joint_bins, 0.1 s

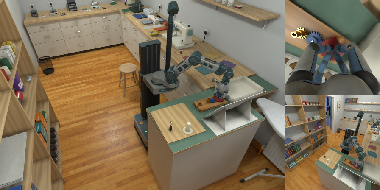R joints -21 -20 35 78 -14 71 -23, 519 369 950, -12 0 -99, 24 97 -3, 23, tips 0 -20 158, 21 0 158, 0 22 157, -20 0 158. Torso joints 588. Base. Camera 1497 -742 2070, -72 28 -63, 39 92 -3

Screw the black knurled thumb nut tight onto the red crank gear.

128 128 128 128 128 128 128 9 128 127 127 128 128 127 128 128 128 128 128 127 128 128 128 128
